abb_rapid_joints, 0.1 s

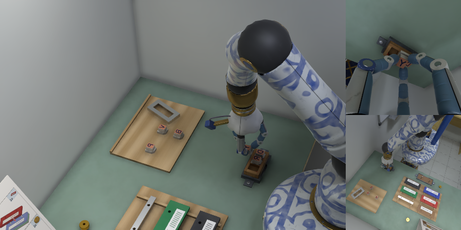R joints -21 34 -51 133 40 32 26, 343 -148 91, -7 -8 -99, 6 -100 8, 20, tips 0 -18 146, 16 9 146, -16 9 146. Torso joints 550. Base. Camera 48 851 1247, 32 -63 -71, -91 -41 -5
MoveAbsJ [-21.2,34.3,-50.5,133.5,40.3,31.6,26.3], vmax, fine, tool0;
g_MoveTo 20.1;
Set_thumb [0.0,-17.8,146.3];
Set_index [15.8,9.1,146.2];
Set_middle [-15.7,9.2,146.1];
Set_torso [550.3];
Set_base [0.0,0.0,0.0];

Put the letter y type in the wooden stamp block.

MoveAbsJ [-22.2,35.0,-49.4,137.7,43.6,27.9,29.1], vmax, fine, tool0;
g_MoveTo 5.4;
Set_thumb [0.0,-14.7,145.2];
Set_index [12.3,6.4,144.6];
Set_middle [-12.2,7.3,144.5];
